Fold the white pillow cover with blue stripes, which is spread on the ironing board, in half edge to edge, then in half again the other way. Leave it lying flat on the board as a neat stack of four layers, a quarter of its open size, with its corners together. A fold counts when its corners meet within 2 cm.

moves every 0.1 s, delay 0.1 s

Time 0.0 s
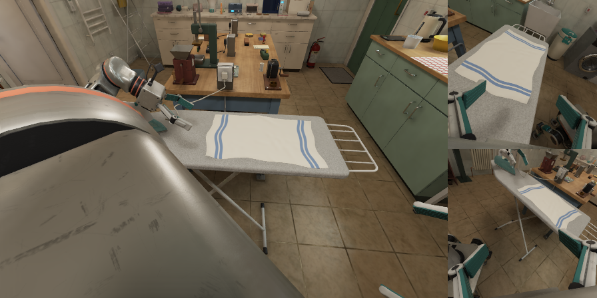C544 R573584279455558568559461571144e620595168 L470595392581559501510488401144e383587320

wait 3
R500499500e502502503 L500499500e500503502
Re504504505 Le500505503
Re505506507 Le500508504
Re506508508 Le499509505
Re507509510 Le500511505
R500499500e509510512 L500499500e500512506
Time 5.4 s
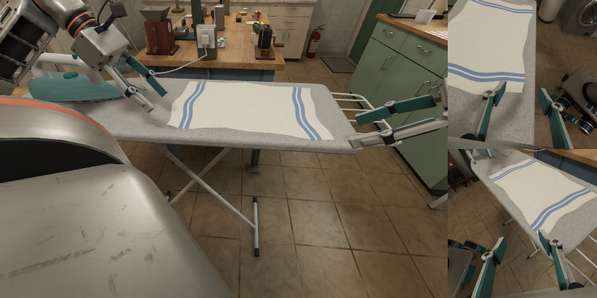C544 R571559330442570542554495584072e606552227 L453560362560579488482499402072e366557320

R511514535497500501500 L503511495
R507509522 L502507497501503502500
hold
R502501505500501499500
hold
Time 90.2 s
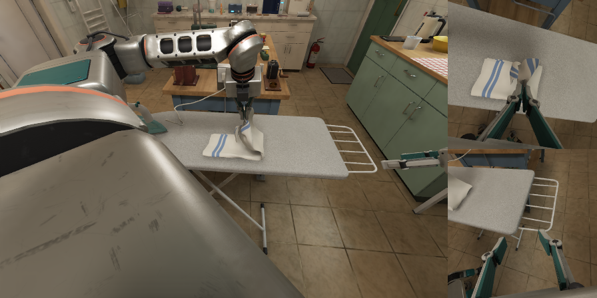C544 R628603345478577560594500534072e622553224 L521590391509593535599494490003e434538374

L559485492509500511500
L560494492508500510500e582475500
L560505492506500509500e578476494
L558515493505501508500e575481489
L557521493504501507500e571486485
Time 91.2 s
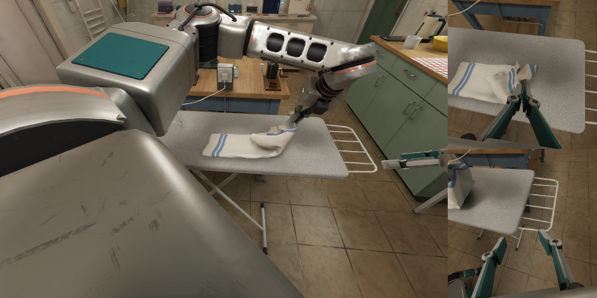C544 R628602345478577560594500534072e622553224 L561593386490587548598517490003e486525369

hold
L501500500500500500500
L501500500
hold
hold
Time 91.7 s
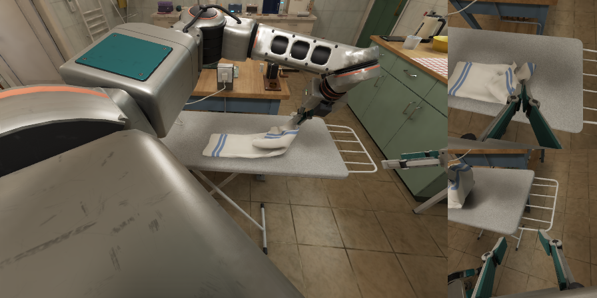C544 R628602345478577560594500534072e622553224 L563594386490587548598517490003e487526369

hold
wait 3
L507508499500500501500
L515516498500500502500
L526528496501500504500
L534535495501500505500
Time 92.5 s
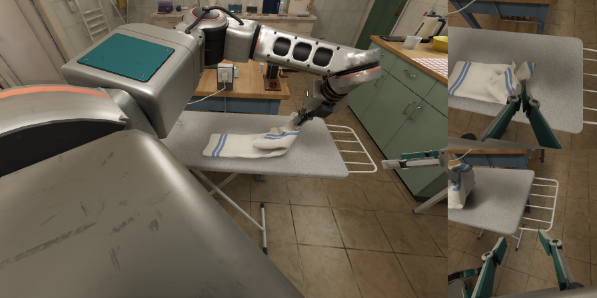C544 R628602345478577560594500534072e622553224 L565596386489587548598518490003e489527368

L537540494501500505500
L538542494
L536544494500500502500e542526473
L535545494e539527472
L531540494499501500500
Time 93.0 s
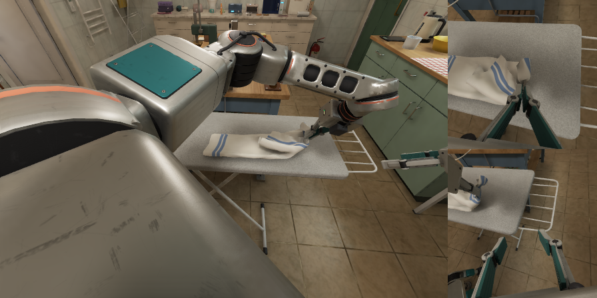C544 R628602345478577560594500534072e622553224 L578611384483586548597524491003e507536359

L526535495
L521526497498500499500
L516519497498500499521
L516513498
L517509497499500499500
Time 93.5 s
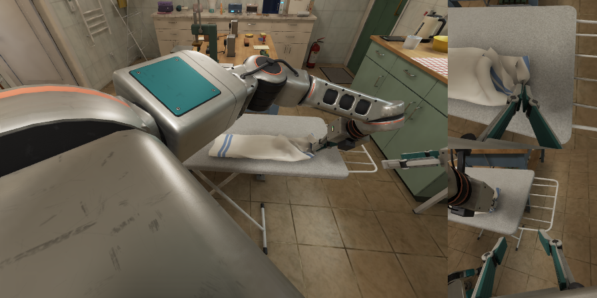C544 R628602345478577560594500534072e622553224 L589625382483587546596524490007e519546348

L523506498498500494500
L527503498497500489500
L530501498497500485500
L529500497498500484500
L522500498499500488500
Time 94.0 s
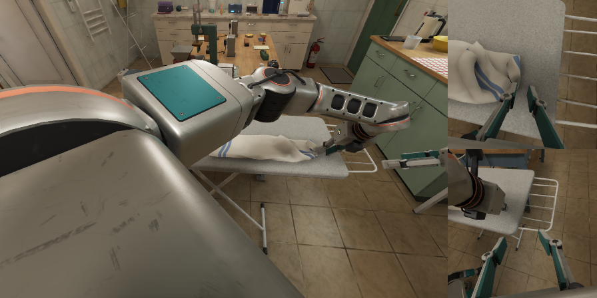C544 R628602345478577560594500534072e622553224 L598627381492590543599514490024e522549345

L513500499500500493503
L505500500500500497500
hold
hold
hold
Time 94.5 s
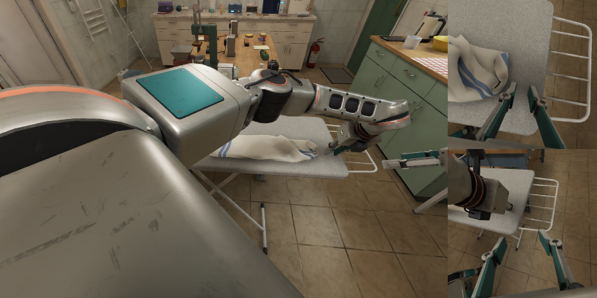C544 R628602345478577560594500534072e622553224 L603627381499590543599505490027e521550346

hold
L501491500501500498503
L501482501502500496511
L500469503503500493500
L495461505504500491508
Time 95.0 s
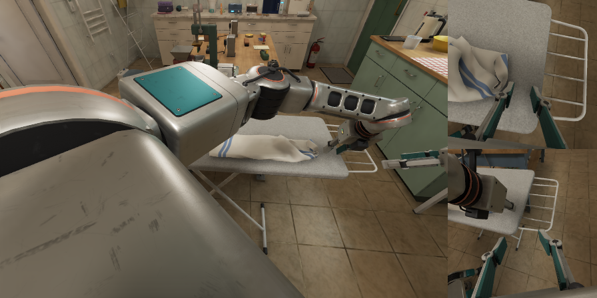C544 R628602345478577560594501534072e622553224 L603624381502590544599503490038e520549347

L486458509505500489500
L475459513505500489504
L465465517505500490500
L459470519505499491500e445476534
L457480521504499493500e447481529
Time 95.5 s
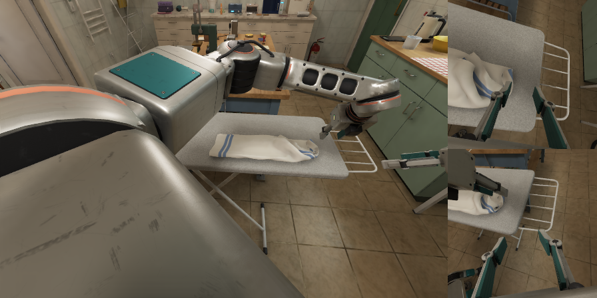C544 R628602345478577560594501534072e622553224 L594607386516585551599488489050e501538363

L458489520503499495500e451488524
L464496518502499497500e459495518
L471499514502499498500e467497513
L482500509
hold
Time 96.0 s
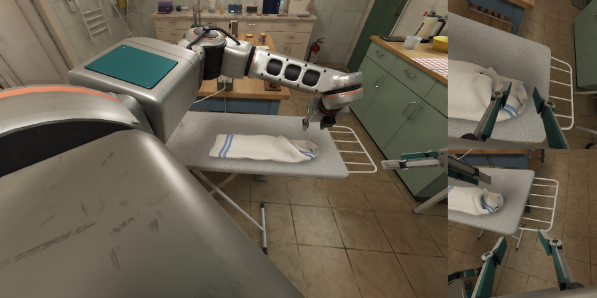C544 R628603345478577560594501534072e622553224 L580604392520582554598483490050e485535370

L497500502500500500500
hold
hold
hold
L502504501498502502480
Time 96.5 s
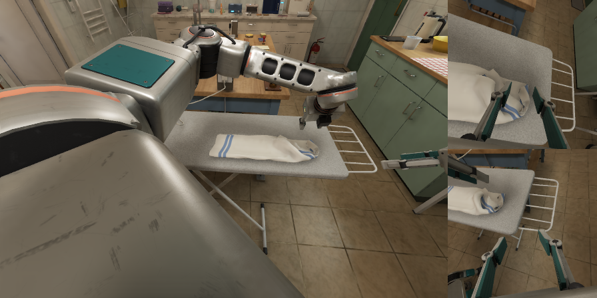C544 R628603345478577560594500534072e622553224 L579604393520582554598482490050e484535371

L503509502496504504500
L505516504493507506500
L506521506491508508500
L508524507489510509500
L508527507488511511500
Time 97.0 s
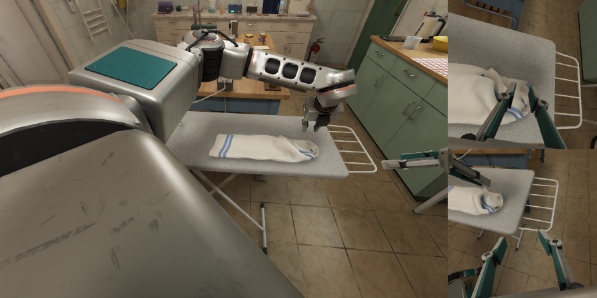C544 R628603345478577560594500534072e622553224 L581610395517588545598490483030e487538370

L509531507487512511500
L508533507488512511500
L506532505490509508500
L505527503494506505500
L502523501
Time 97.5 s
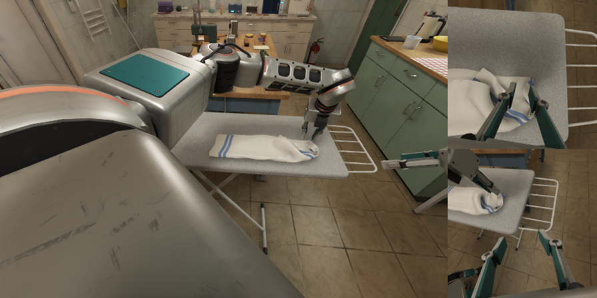C544 R628603345478577560594500534072e622553224 L584622397510595529596499471030e494543367

L501518501499501501500
L500515500
L501510500
L501506500
L502503499500500500494
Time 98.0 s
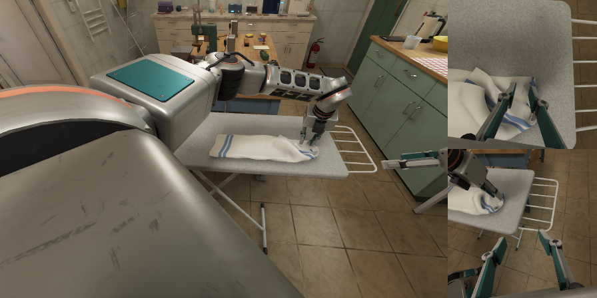C544 R628603345478577560594500534072e622553224 L584628397509596528595500469030e497547365

L503501499
L504501498500500500488
L505501498
L505501499500500500494
L505500499
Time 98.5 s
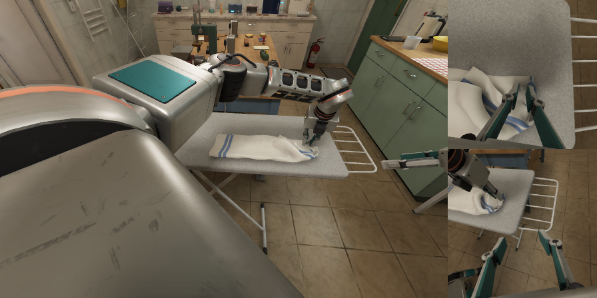C544 R628603345478577560594500534072e622553224 L586629397509596528595500469014e498548364

L505500499500500500496
L504500498
L504500499
hold
hold
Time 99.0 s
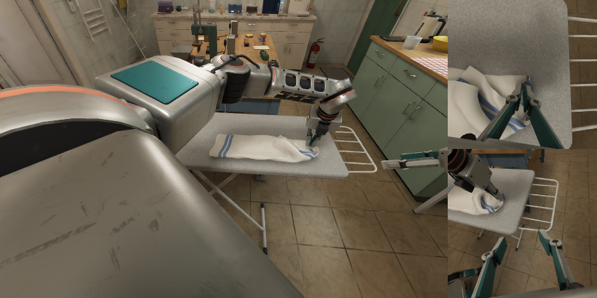C544 R628603345478577560594500534072e622553224 L587629396509596528595500469006e500548363

hold
L500500499500500500495
hold
hold
hold
hold
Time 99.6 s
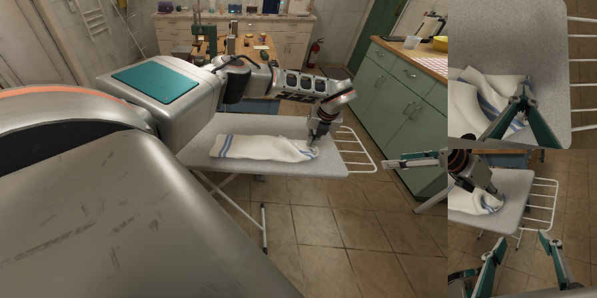C544 R628603345478577560594500534072e622553224 L588629396509596528595500470000e501548363

hold
L501498500
L502495500501500500500
L504490501502500499500
L511484501505500498500
L518480502509500497500
L527484503513500496500
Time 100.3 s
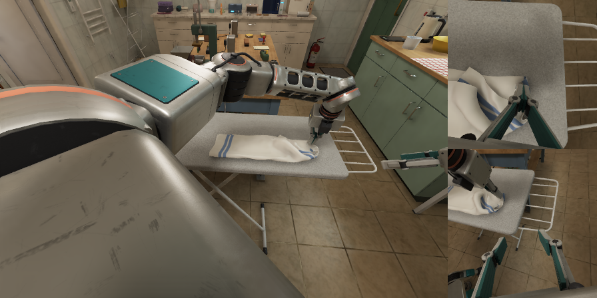C544 R628603345478577560594500534072e622553224 L590625396510594532595500470000e502546362

L532492504516500495500
L530502504514500495500
L524509503512500496500
L517511502509500497500
L512509501
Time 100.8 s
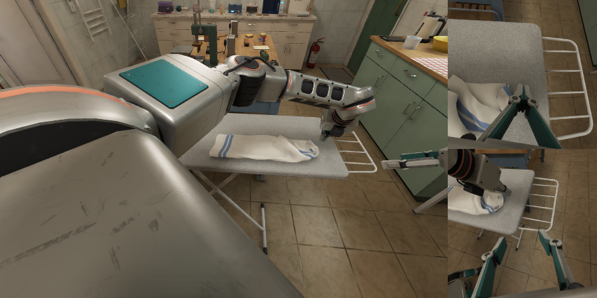C544 R628603345478577560594500534072e622553224 L600624398515587547595500470000e508547358

L507507501504501499500
hold
hold
L501500500
hold
hold
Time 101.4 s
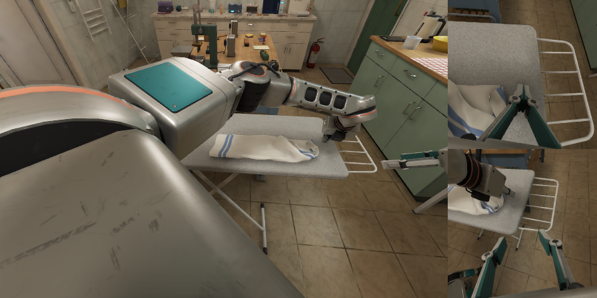C544 R628603345478577560594500534072e622553224 L603626398516585550595500469000e511549356

L497492501497499501530
L492484501493498502500
L485478502488498503500
L478479501484498504500
L472485500481499504500
L467491499479499504500
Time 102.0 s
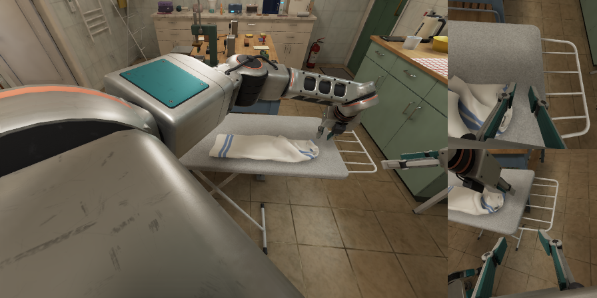C544 R628603345478577560594500534072e622553224 L599621398513590542596500471030e509546358

L465503498478499503500
L467512498480499503500
L476520499485499502500
L486524499
L495522499
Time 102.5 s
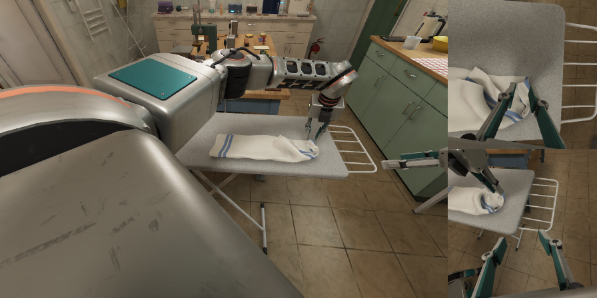C544 R628603345478577560594500534072e622553224 L587622398509598517596496473030e501545363

L499519499
L500515500
L500511500
L499507501
L497504501500500500494
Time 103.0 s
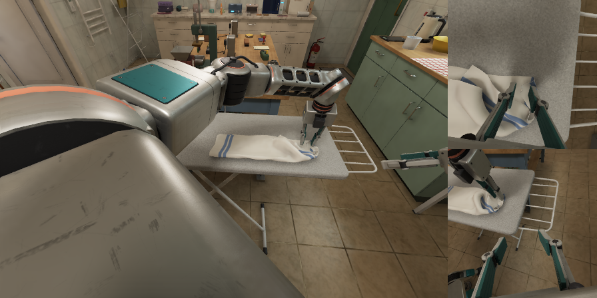C544 R628603345478577560594500534072e622553224 L585629398508599514596496473030e501550362

L496502501
L495502502500500500490
L495502502500500500490
L495502502500500500490
L495502502
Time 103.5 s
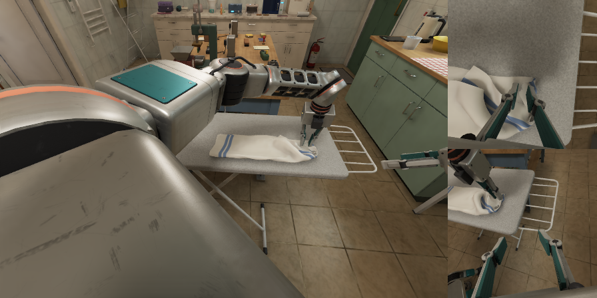C544 R628603345478577560594500534072e622553224 L584630398509599514596495473020e499550364

L494502502500500500490
L495502501500500501496
L495502501
hold
hold
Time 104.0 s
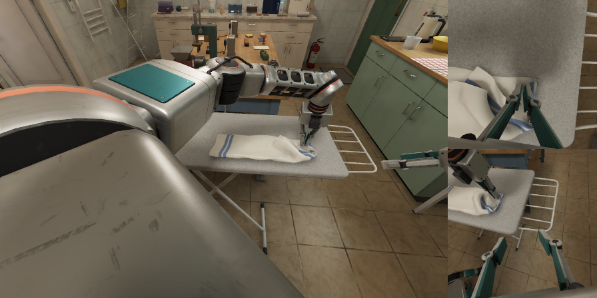C544 R628603345478577560594500534072e622553224 L582630399508599514596496473006e498550364

L498501501500500500500
L498501501500500500495
L499501501
hold
hold
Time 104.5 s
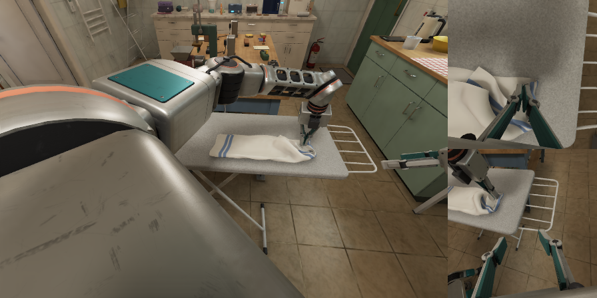C544 R628603345478577560594500534072e622553224 L582630399508599514596496473002e497550365

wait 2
L500499500
L503494500
L506488501501500500500
L513480500505500501500
L517477499508500502500
L515482498508500502500
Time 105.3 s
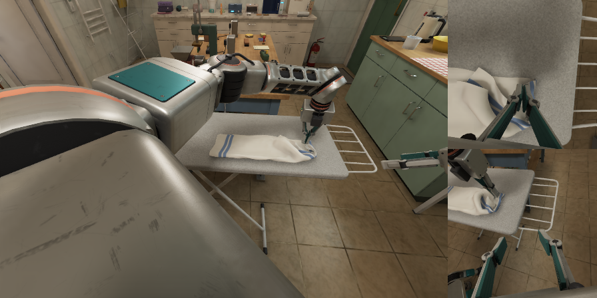C544 R628603345478577560594500534072e622553224 L584626399508598516596497473002e499548364

hold
L503496500
hold
hold
hold
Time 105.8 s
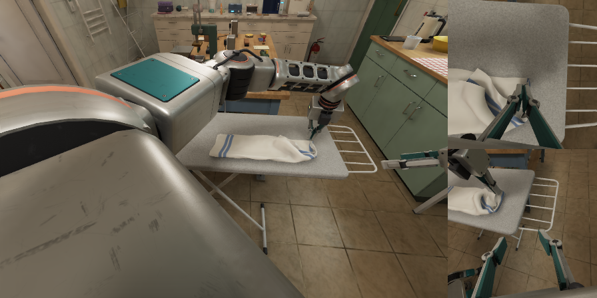C544 R628603345478577560594500534072e622553224 L587623399506597522596500473002e503545362

L505497500503501499500
L511494500506501498500
L520492499511502497500
L528494498515502496500
L533502498517503495500
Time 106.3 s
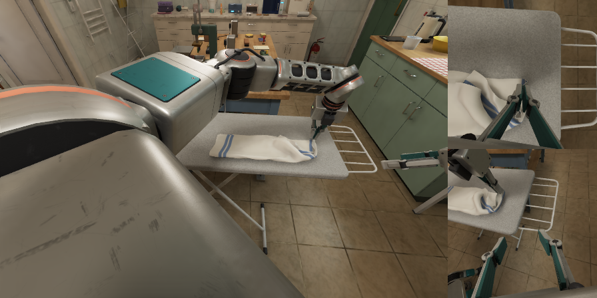C544 R628603345478577560594500534072e622553224 L590621399508596528596500472002e503545361

L535510498517502495500
L530514498514502495500
L524514498511501496500
L517511499508501497500
L512509499505501498500
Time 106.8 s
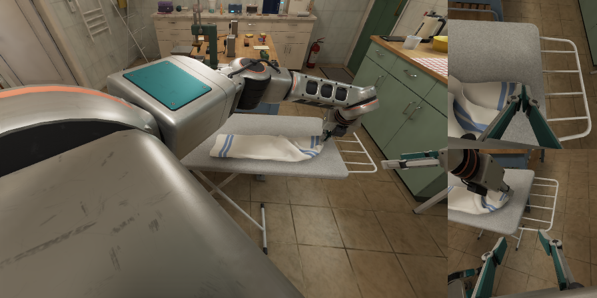C544 R628603345478577560594501534072e622553224 L602624398514588546595500470002e511548356

L507506500
hold
hold
hold
L506502501500500500520
L512503502500500500524
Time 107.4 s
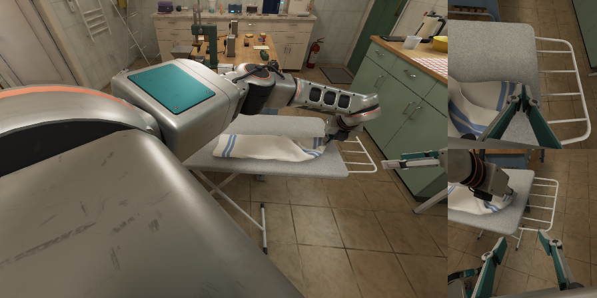C544 R628603345478577560594500534072e622553224 L605626398516586549595500469002e513550354

L519503502
L522502502500500500524
L520497502
L517492502
L510483502501502499500
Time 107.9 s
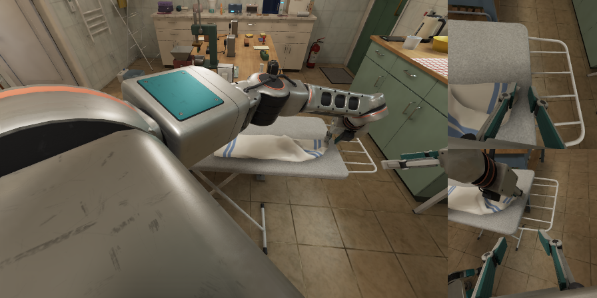C544 R628603345478577560594500534072e622553224 L611627398516586548595500469028e521553345

L503475502501504499510
L491466505500508499500
L478464507500511500508
L461469510499515501500
L447477512499517501504
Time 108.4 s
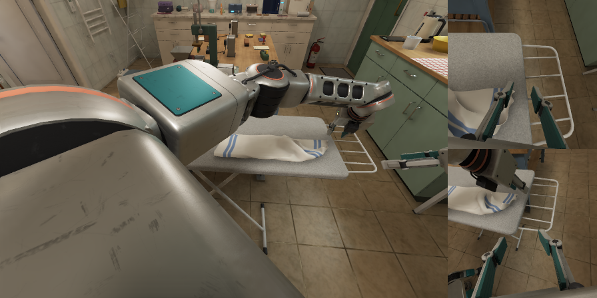C544 R628603345478577560594501534072e622553224 L610616400520585548592500461046e513544354

L437485515498518501500
L434491515498518501500
L433498515497518501500
L434504514497518502500
L438511514497516502500
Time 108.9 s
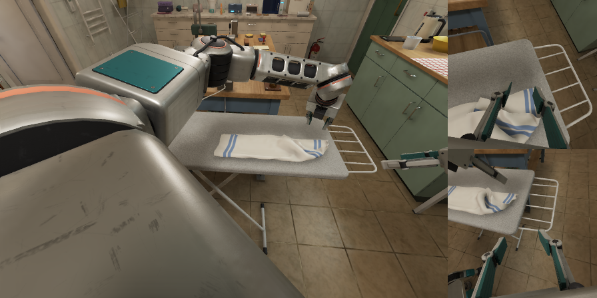C544 R628603345478577560594501534072e622553224 L589611405529586542582500442050e487540370

L443515513497514502500
L453516511498512502500
L463513508498509501500
L477508505499506501500
hold
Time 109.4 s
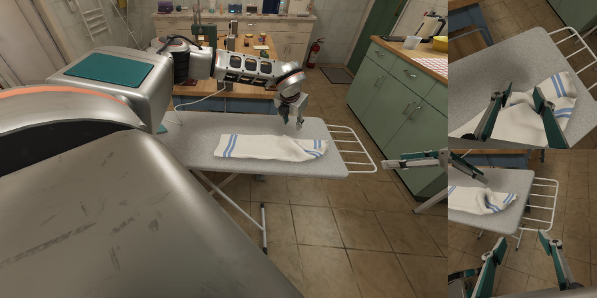C544 R628603345478577560594501534072e622553224 L566616410535588532568500427050e461542376

hold
hold
hold
hold
L500504500498499501478
L501509501496498502500
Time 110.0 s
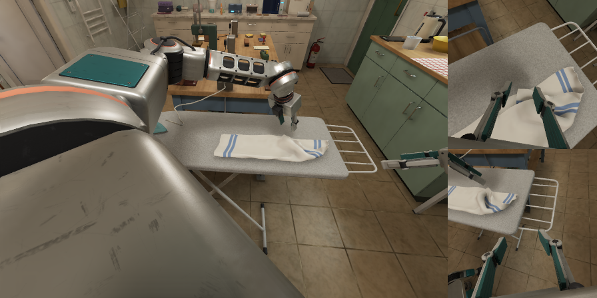C544 R628603345478577560594500534072e622553224 L564616411535588532567500426050e460542376

L501519502493495503500
L502526503491494504500
L501527502492494503500
L501524501
L499518500498498501500
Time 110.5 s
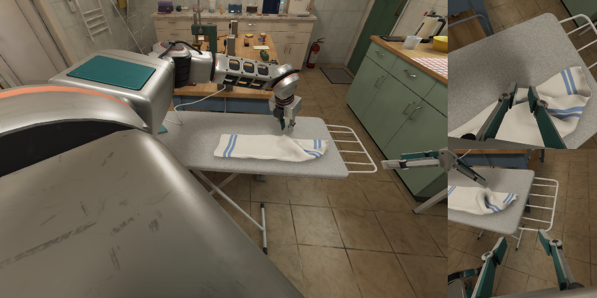C544 R628603345478577560594500534072e622553224 L565623411530592525571496430028e465545375

L500514500
L500511500
L500509501
L499505502
L497503502500500500495
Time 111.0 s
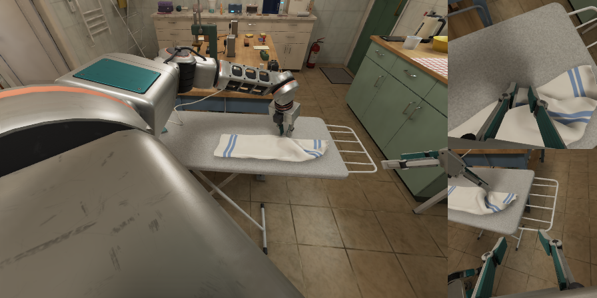C544 R628603345478577560594500534072e622553224 L565629411529593524572496431028e467548375

L497503503
L496503504500500500491
L495503504
L495503504500500501494
L495503504
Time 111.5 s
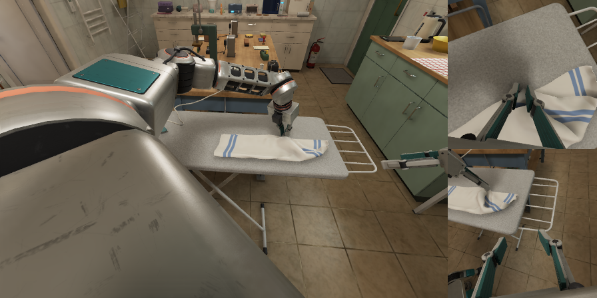C544 R628603345478577560594500534072e622553224 L564629412529592524572495431013e466548375

L496503504500500501497
L495503504
L495503504501500500497
hold
L498502501500500500506
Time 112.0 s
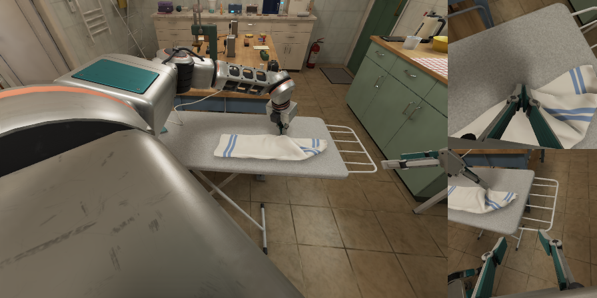C544 R628603345478577560594500534072e622553224 L563630414529593524572495431002e465548375

hold
L499502501
L500502500500500501495
hold
hold
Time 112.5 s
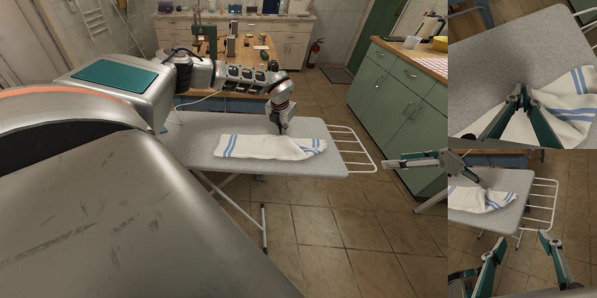C544 R628603345478577560594500534072e622553224 L562630414529593524572495431006e465548375

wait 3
L499501500
L500499500
L501493499
L504486498
L510477494503502500500
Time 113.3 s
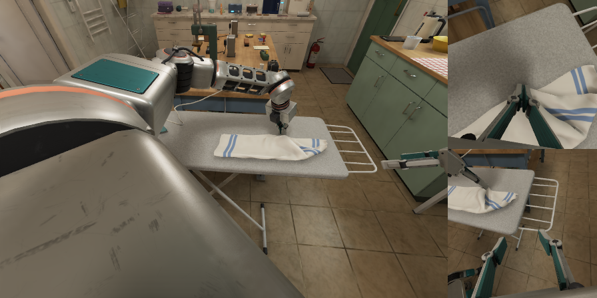C544 R628603345478577560594500534072e622553224 L562630414528593524572496431002e465548375

L514472491505503500500
L513478492505503500500
hold
L503496498502501500500
hold
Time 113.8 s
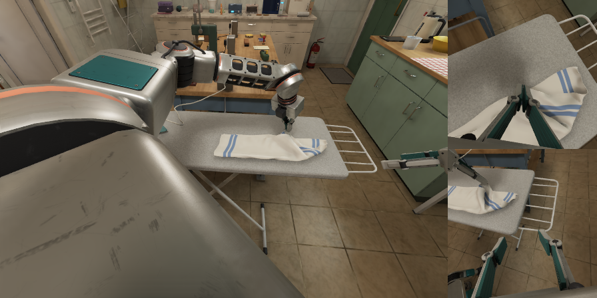C544 R628603345478577560594500534072e622553224 L566621411529591528570499429002e467544375

hold
L500499500
L504495499500501500500
L512488495501504498500
L522477490503506497500
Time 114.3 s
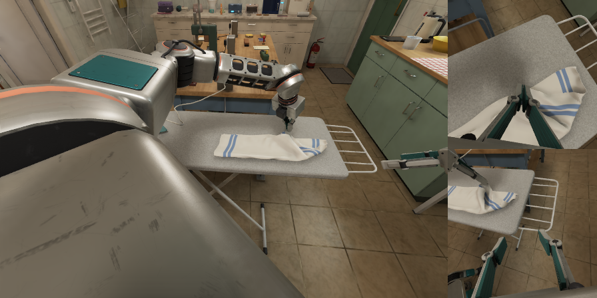C544 R628603345478577560594500534072e622553224 L567621411530591528570500428002e467543375

L532467484504509495500e510486499
L537461479505511494500
L538460473505512494500
L537462465504512494500
L533465459503511495500
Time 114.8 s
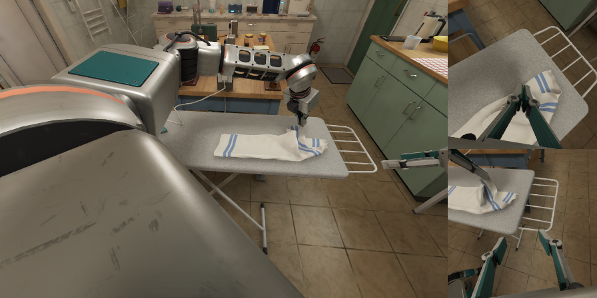C544 R628603345478577560594501534072e622553224 L578609405538588529561500421002e470539375

L529470453502511496500
L524475448502511497500
L518483443502511497500
L509492440501511498500
L501502438500510499500
